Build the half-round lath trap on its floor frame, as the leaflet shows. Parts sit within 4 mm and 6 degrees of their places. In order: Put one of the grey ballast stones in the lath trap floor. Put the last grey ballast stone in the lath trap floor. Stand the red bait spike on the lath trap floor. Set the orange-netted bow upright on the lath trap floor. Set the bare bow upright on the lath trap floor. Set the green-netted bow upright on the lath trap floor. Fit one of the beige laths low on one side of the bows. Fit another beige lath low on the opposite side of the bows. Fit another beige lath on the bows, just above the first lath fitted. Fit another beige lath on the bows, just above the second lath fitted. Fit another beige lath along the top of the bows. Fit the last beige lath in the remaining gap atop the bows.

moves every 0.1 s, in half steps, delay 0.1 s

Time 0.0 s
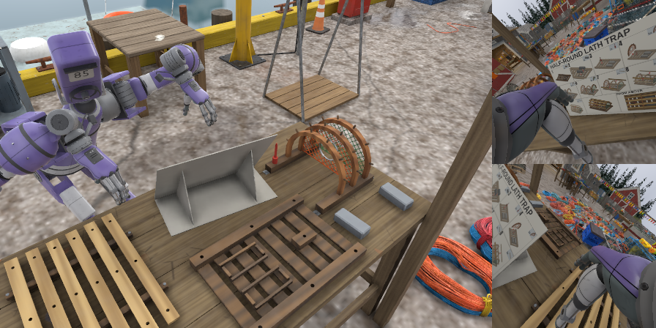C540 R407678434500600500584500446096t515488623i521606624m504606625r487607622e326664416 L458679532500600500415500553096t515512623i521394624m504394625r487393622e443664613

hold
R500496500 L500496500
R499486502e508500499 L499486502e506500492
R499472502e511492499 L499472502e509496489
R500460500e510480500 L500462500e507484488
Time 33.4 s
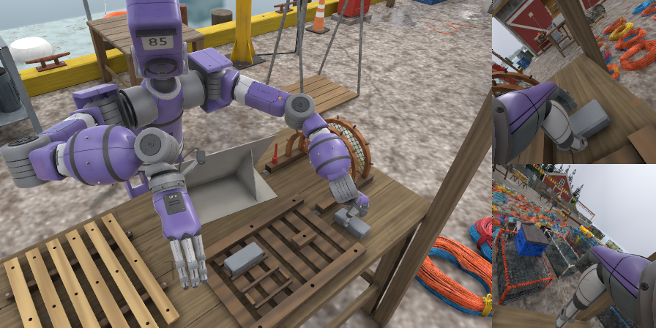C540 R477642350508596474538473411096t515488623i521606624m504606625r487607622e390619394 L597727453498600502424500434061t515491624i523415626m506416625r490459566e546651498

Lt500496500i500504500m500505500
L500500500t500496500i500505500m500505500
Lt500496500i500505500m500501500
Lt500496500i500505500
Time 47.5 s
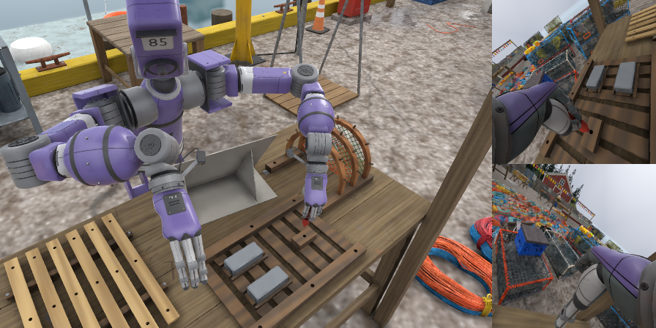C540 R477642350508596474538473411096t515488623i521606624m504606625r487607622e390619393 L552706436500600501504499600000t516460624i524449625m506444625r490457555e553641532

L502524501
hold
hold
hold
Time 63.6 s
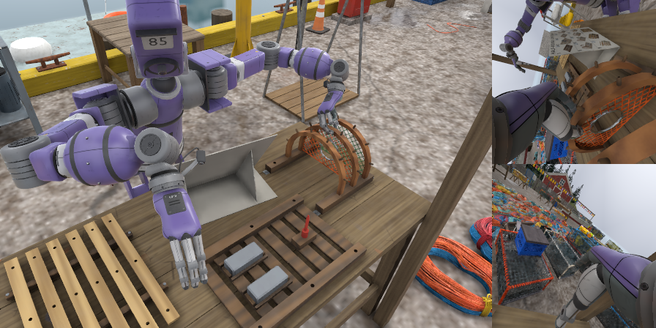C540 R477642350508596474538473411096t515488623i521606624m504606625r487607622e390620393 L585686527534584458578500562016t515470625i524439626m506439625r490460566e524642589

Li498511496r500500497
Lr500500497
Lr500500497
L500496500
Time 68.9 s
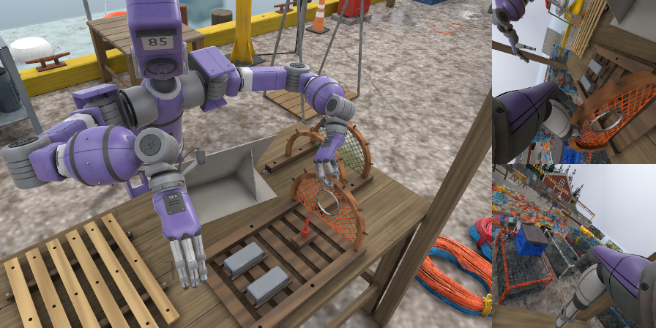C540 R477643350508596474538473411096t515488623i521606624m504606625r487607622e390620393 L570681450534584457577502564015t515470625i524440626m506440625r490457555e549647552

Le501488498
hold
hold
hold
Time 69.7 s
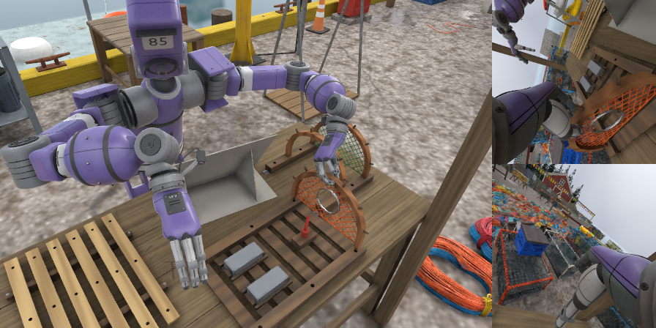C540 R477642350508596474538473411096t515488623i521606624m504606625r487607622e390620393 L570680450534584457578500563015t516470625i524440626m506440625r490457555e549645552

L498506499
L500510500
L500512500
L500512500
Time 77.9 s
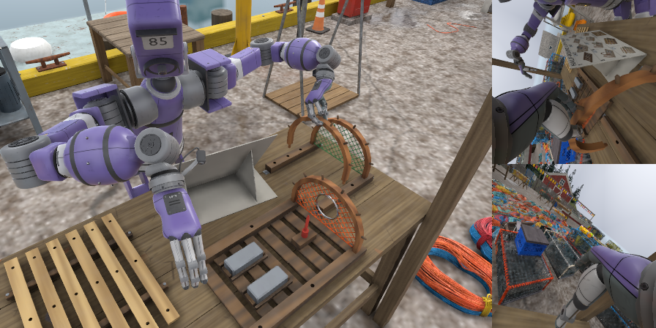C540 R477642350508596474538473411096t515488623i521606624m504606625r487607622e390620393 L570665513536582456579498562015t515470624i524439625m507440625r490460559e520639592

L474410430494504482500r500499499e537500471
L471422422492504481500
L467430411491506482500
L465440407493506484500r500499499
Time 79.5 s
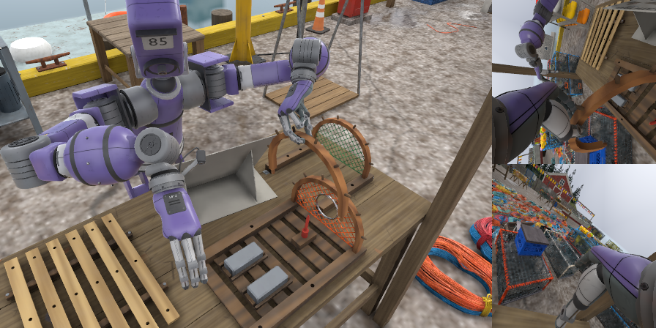C540 R477642350508596474538473411096t515488623i521606624m504606625r487607622e390620393 L539633435542577453580493560015t516470624i524439625m507440625r490457556e552630532

L471592438504496514500
L478604454502498510500
L486610470501498506500
L491614482501500506500t500486496
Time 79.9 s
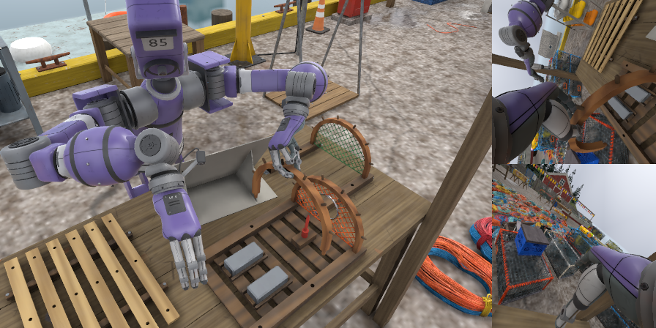C540 R477642350508596474538473411096t515488623i521606624m504606625r487607622e390620393 L532651422536583457579498562015t516470624i524439625m507440625r490457556e553635522

L496598492500500503500
L498586496e499530507
L498562499
L499544502
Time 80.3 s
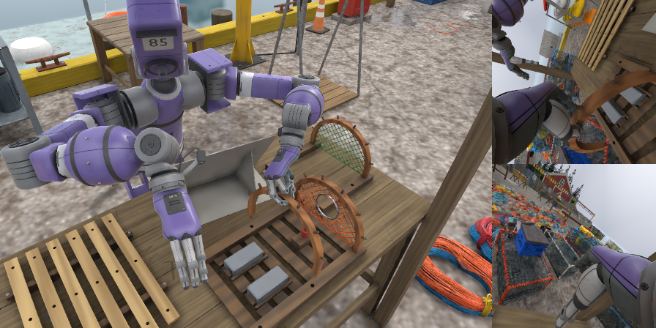C540 R477642350508596474538473411096t515488623i521606624m504606625r487607622e390620393 L531670419535584457578499562015t516470624i524439625m507440625r490457556e553643522

L499524502
L502508501
L500500500
hold
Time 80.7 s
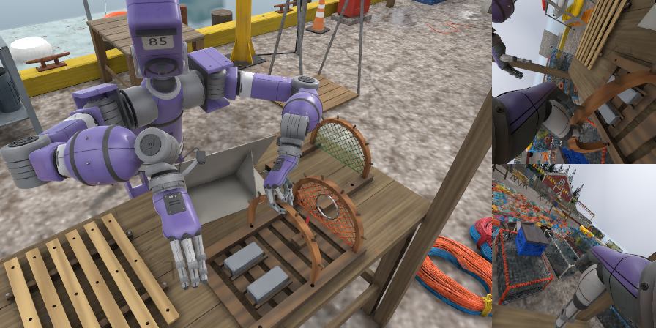C540 R477642350508596474538473411096t515488623i521606624m504606625r487607622e390620393 L531678419535583457578499562015t516470624i524439625m507440625r490457556e553646523

hold
hold
L501504498502502501500
L501510498503502500500
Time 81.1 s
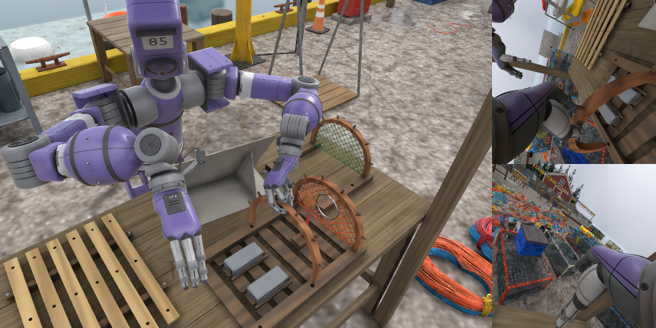C540 R477642350508596474538473411096t515488623i521606624m504606625r487607622e390620393 L531678419535583457578499562015t516470624i524439625m507440625r490457556e553646523

L501510498
L500506500
L500506500
L499510502
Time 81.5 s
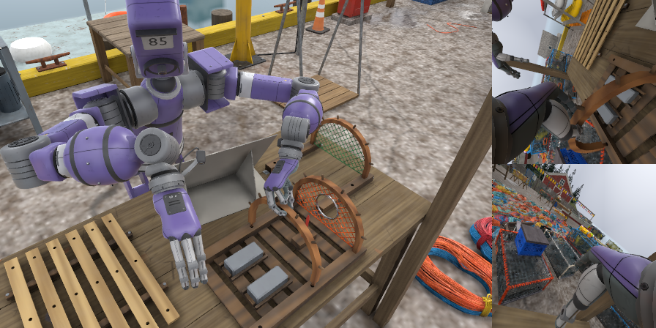C540 R477642350508596474538473411096t515488623i521606624m504606625r487607622e390620393 L531680419534584458579498561015t516470624i524439625m507440625r490457556e553646523

L500512500
L500510500
L500506500
hold
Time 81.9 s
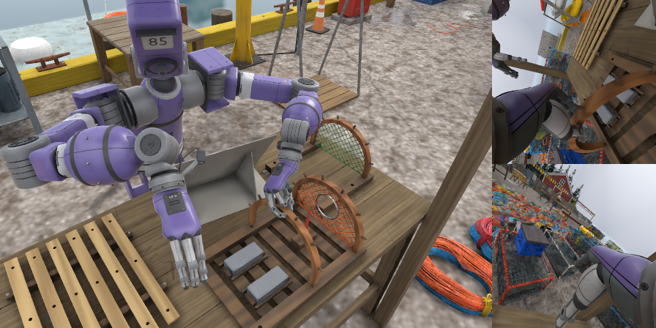C540 R477642350508596474538473411096t515488623i521606624m504606625r487607622e390620393 L531682419534584458579499561015t516470624i524439625m507440625r490457556e553647523

hold
Lt499486496i499506498
L500502500
L500508500
L500516500
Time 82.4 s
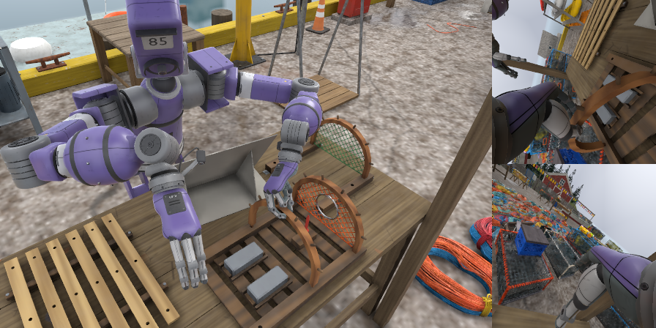C540 R477642350508596474538473411096t515488623i521606624m504606625r487607622e390620393 L531682419534584458579499561015t515470624i524439625m507440625r490457556e553647523

L500518500
L500518500t500489497i500504499m499506498
Lt500496499i500502499m500502499
L500504500t500501500i500499500m500499500
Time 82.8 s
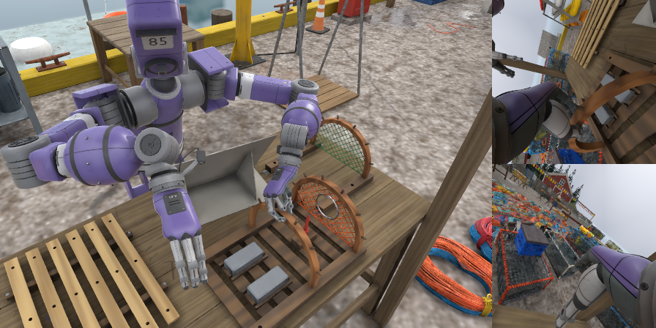C540 R477642350508596474538473411096t515488623i521606624m504606625r487607622e390620393 L531686419534584458579499561015t515470624i524439625m506440626r490457556e552649523

L500502500t500501500i500499500m500499500
Lt500502500i500498500m500498500
Lt500502500i500497500m500498500
Lt500505500i500494500m500493500r500501502
Lt500505500i500493500m500492500r500501505
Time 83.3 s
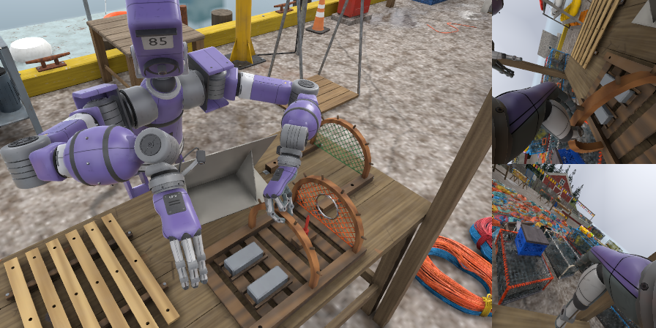C540 R477642350508596474538473411096t515488623i521606624m504606625r487607622e390620393 L531687419534584458579498561022t515473625i524436625m507437626r490457556e552649523

Lr500501505
Lr500501506
Lr500501505
Lr500501504
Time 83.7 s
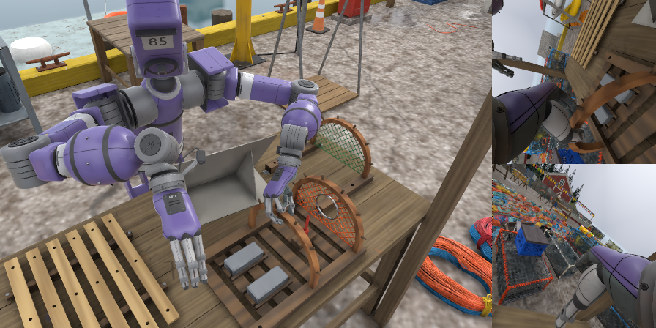C540 R477642350508596474538473411096t515488623i521606624m504606625r487607622e390620393 L531687419534584458579498561033t515477625i524430625m507429626r490459563e552649523

hold
hold
L500482500
L500462500t500501500i500499500m500499500
L503442505
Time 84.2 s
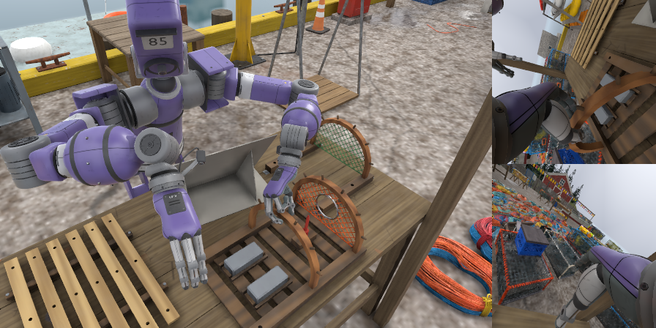C540 R477642350508596474538473411096t515488623i521606624m504606625r487607622e390620393 L531685419534584458579498561033t515478625i524430625m507429626r490460565e552649523

L510436516i500499500
L527450546502500501500e503474544
L545470575e501480578
L557490595502498504500
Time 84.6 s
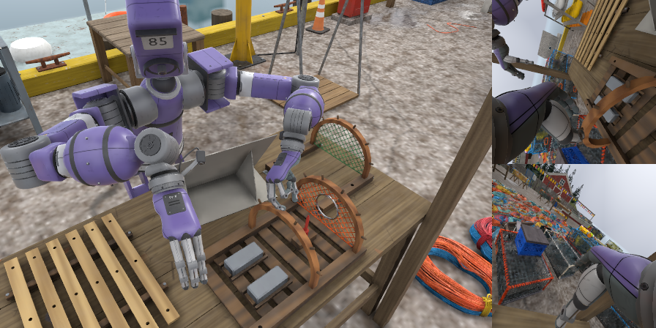C540 R477643350508596474538473411096t515488623i521606624m504606625r487607622e390620393 L533674423534584458579498561035t515478624i524429625m507428626r490460565e553644526

L558500599
L557504598
L557504595502498501500
L557504595
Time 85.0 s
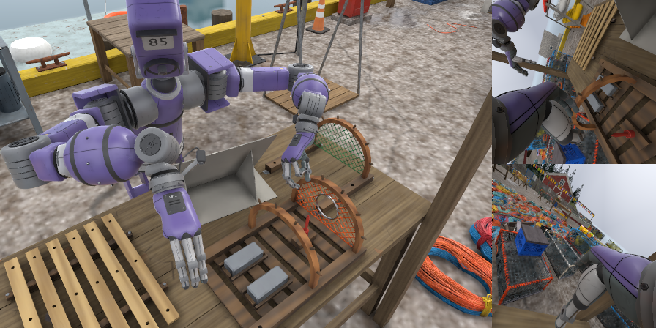C540 R477642350508596474538473411096t515488623i521606624m504606625r487607622e390620393 L545673443533585459579500562035t515478624i524429625m507428626r490460565e551643548

L557506598
L558504599502500501500
L558502596
L557502598502500501500
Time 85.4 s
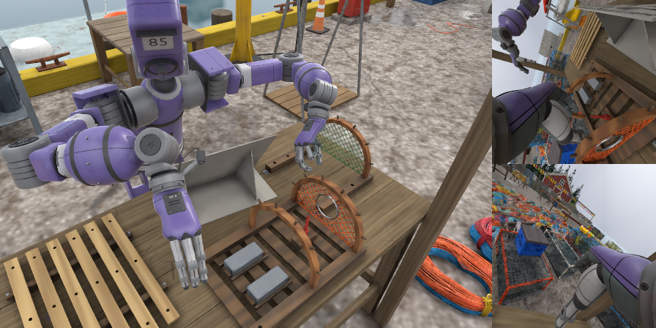C540 R477642350508596474538473411096t515488623i521606624m504606625r487607622e390620393 L557674463533585459578500563035t515478624i524429625m507428626r490460565e544641565

L554500595502498501500
L557500598
L558498599502500501500
L555498597
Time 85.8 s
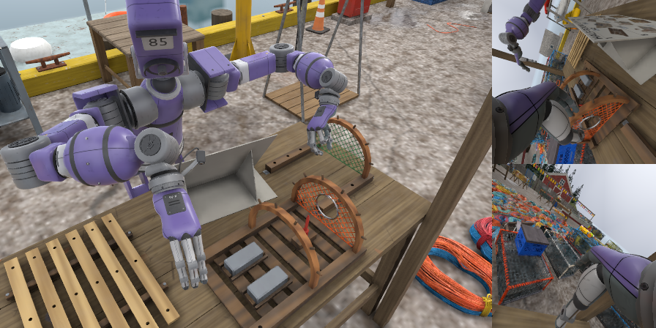C540 R477642350508596474538473411096t515488623i521606624m504606625r487607622e390620393 L569674483532586460577501563035t515478624i524429625m507428626r490460565e536638577

L555498597504500501500e482500522
L557496598
L555496594
L555496597
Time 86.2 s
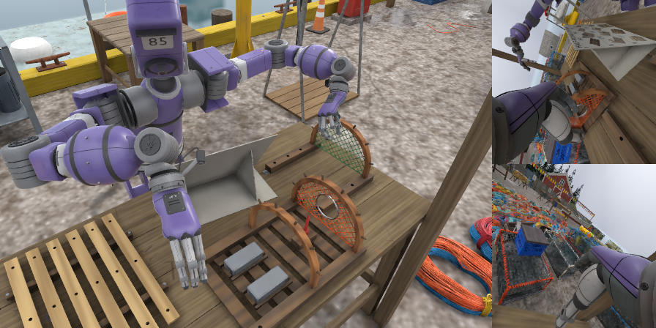C540 R477642350508596474538473411096t515488623i521606624m504606625r487607622e390620393 L580673503531586460578501563035t515478624i524429625m507428626r490460565e532637582

L555494597502500501500
L555496597
L552500594504500501500
L549512586
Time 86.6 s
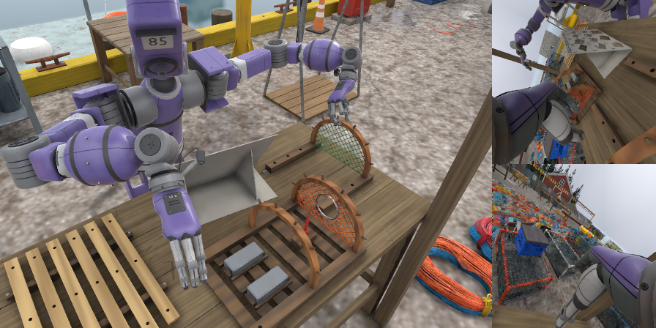C540 R477642350508596474538473411096t515488623i521606624m504606625r487607622e390620393 L592672524530587460578501563035t515478624i524429625m507428626r490460565e532637582

L541524570
L526536541
L510538513
L502526501
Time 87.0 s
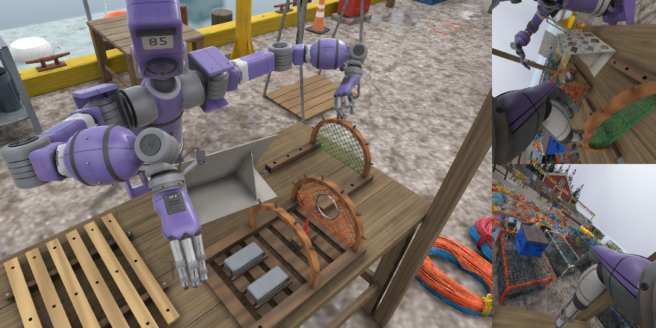C540 R477642350508596474538473411096t515488623i521606624m504606625r487607622e390620393 L600676538530587461578501562035t515478624i524429625m507428626r490460565e536638578

hold
hold
hold
L500512497
L500524497t500496500i500502500m500504500
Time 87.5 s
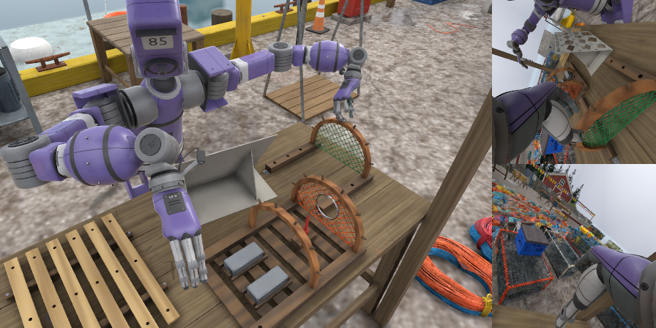C540 R477642350508596474538473411096t515488623i521606624m504606625r487607622e390620393 L600679539530587462578500563035t515478624i524429625m507428626r490460565e535638578

L498532499t500494500i500505500m500506500
L498532499m500506500
L499522502t500495500i500505500m500506500
L500508500t500495500i500505500m500506500
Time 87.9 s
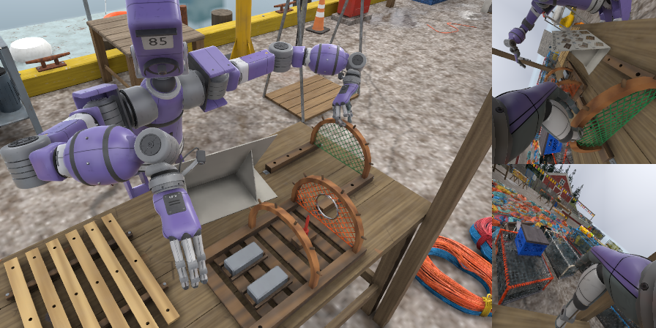C540 R477642350508596474538473411096t515488623i521606624m504606625r487607622e390620393 L600685538530587462578500563025t515473624i524433625m507434626r490460565e535638578

Li500505500m500506500
Lt500498500i500505500
Lt500501500i500505500m500501499
Lt500498499i500501500m500503499
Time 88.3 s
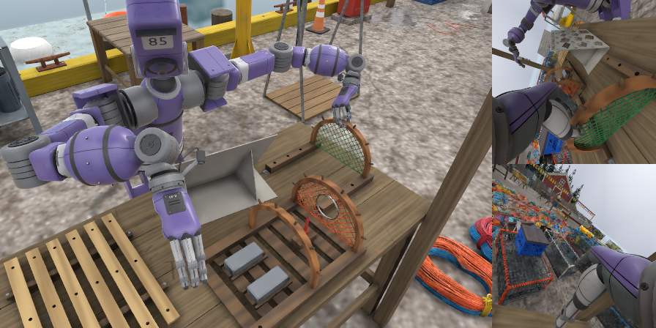C540 R477642350508596474538473411096t515488623i521606624m504606625r487607622e390620393 L600686538530587462578500563018t515471625i524438625m507439626r490460565e535638578

Lt501491498i499502499m499505498
Lt501485496i499504498m499507497r500500497
Lt501482495i498506498m499508497
Lr500500497
Lr500500497
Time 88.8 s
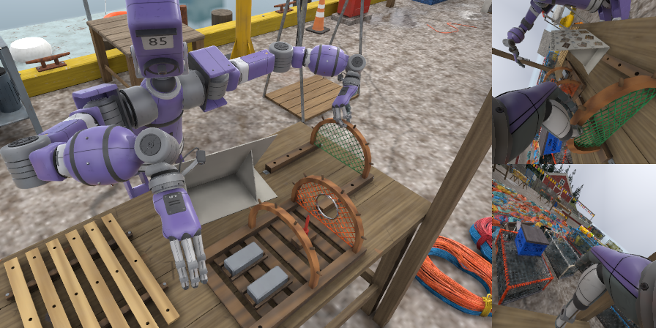C540 R477642350508596474538473411096t515488623i521606624m504606625r487607622e390620393 L600686538530587462578500563015t515470624i524439625m506440626r490460563e535638578

Li499507498m500509496
L500496500r500500497
L500482500
L500464500r500499497
L498446499
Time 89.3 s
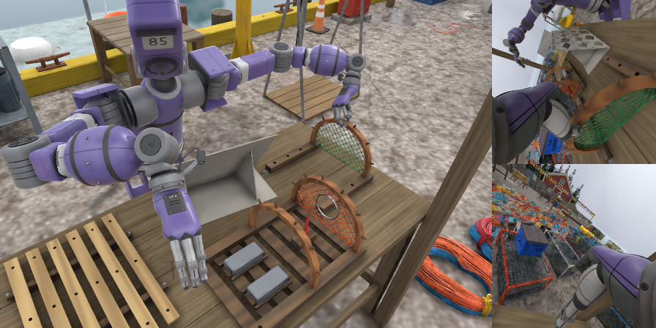C540 R477642350508596474538473411096t515488623i521606624m504606625r487607622e390620393 L600685538530587462578500563015t515469624i523439625m507439626r490460559e535638578

L496432492
L487420474r500499499
L479414452498500499500
L469416436497502497500
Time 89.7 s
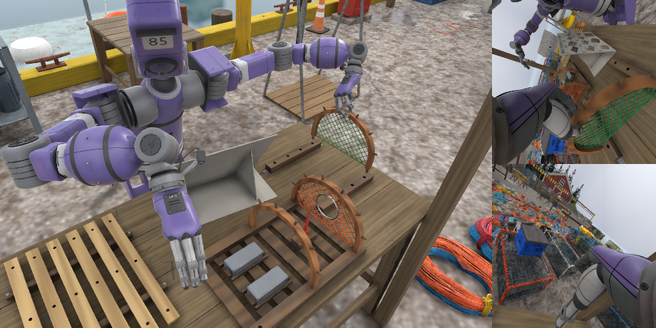C540 R477642350508596474538473411096t515488623i521606624m504606625r487607622e390620393 L599672536530587462578500563015t515469625i523439625m507439626r490458557e535637578

L464420424495502496500r499499499
L459428417495500496500
L459436415495500496500
L454440411
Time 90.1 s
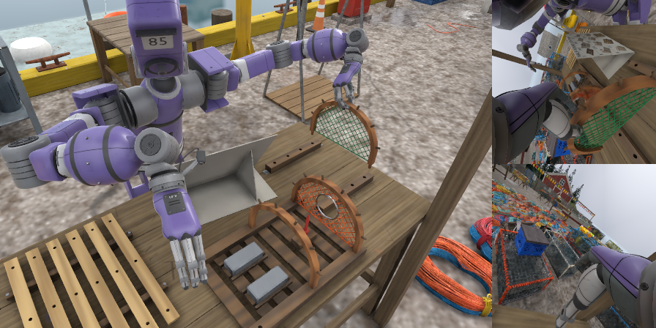C540 R477642350508596474538473411096t515488623i521606624m504606625r487607622e390620393 L592655521533586461578499562015t515469625i523439625m507439626r489457556e535636578

L452446410497500497500
L449450407495500496500
L448452409495502496500
L446456407494502498500
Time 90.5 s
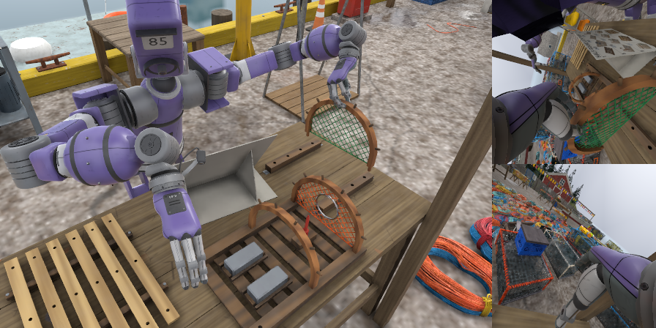C540 R477642350508596474538473411096t515488623i521606624m504606625r487607622e390620393 L582644502535584459578498563015t515469625i523439625m507439626r489457556e538636575

L445460406
Re502500501 L443464405497500497500e529494452
L442466406
L439468407497500497500
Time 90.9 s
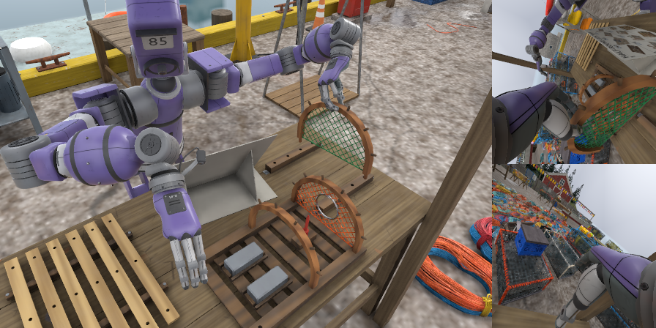C540 R477642350508596474538473411096t515488623i521606624m504606625r487607622e390620393 L570635483536583457578498562015t515469625i523439625m507439626r489457556e544636565

L436474404
L436476404
L435478403497502500500e522482425
L435484406t500484495m499508497e517480426
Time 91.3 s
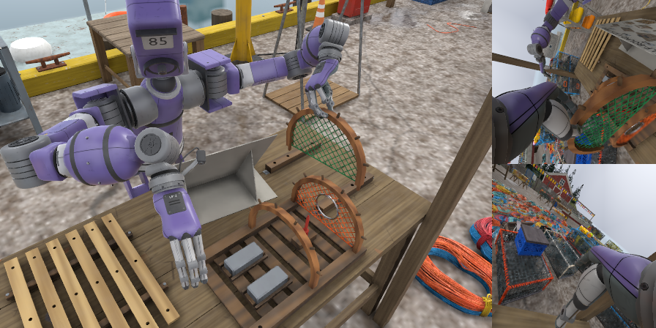C540 R477642350508596474538473411096t515488623i521606624m504606625r487607622e390620393 L557629463537582457578497562015t515469625i523439625m507440626r489457556e549634551

Re499498502 L432488406e513480420
L431494408500500500500e509482417
L429494406502500501500
L428496408
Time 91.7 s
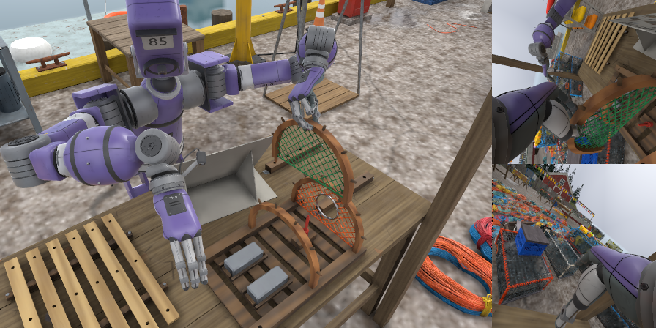C540 R477643350508596474538473411096t515488623i521606624m504606625r487607622e390619394 L544627444537582456578498562015t515469624i523439625m506439626r489457556e552630534

L428506408500500503500
L428510411500500503500e487482417
L427516412500500503500
L426524414502500504500
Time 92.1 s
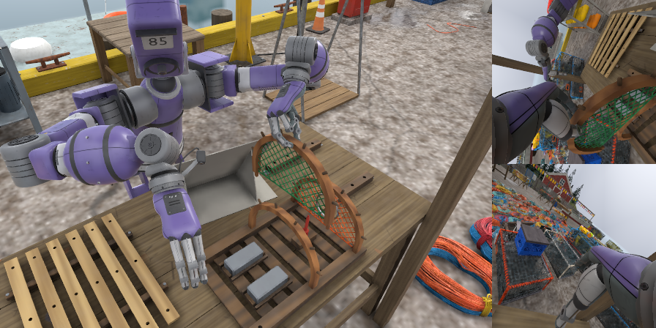C540 R477642350508596474538473411096t515488623i521606624m504606625r487607622e390619394 L529628425535583458578498562015t515469624i523439625m506439626r489457556e551626516

L425532415
L428538421503500503500
L428546423502500504500e470504426
L432558432502500504500e471508438
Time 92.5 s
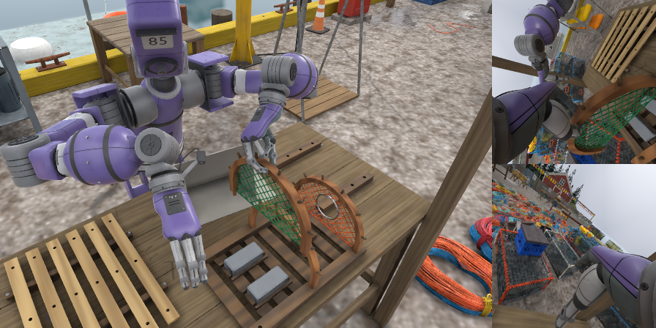C540 R477643350508596474538473411096t515488623i521606624m504606625r487607622e390619394 L513634407534585460578499562015t515469624i523439625m506439626r489457556e545626498

L434568436502500504500
L440580444
L448588453500500503500
L459598464500500503500
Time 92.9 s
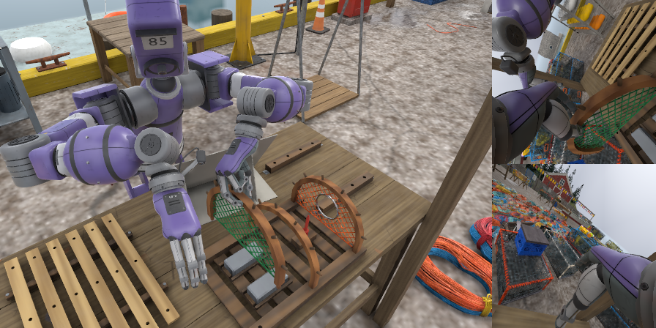C540 R477642350508596474538473411096t515488623i521606624m504606625r487607622e390619394 L499648393532587461578499562015t514469624i523439625m506439626r489457556e539629485

L469602475502500501500
L481594485
L492576494e500536500
L497560500e503526505
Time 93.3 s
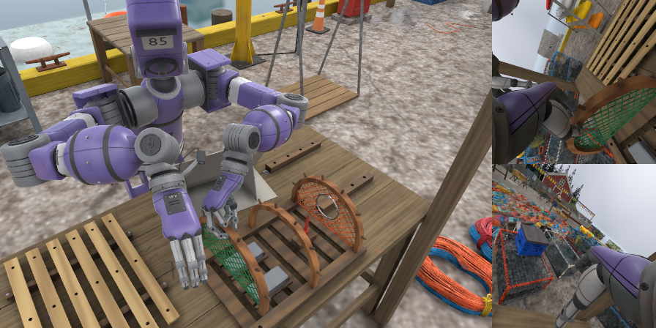C540 R477642350508596474538473411096t515488623i521606624m504606625r487607622e390619394 L492668388531587462578499563015t514469624i523439625m506439626r489457556e536640480

L499544502
L500522500t500485495m500509496
hold
L500500500
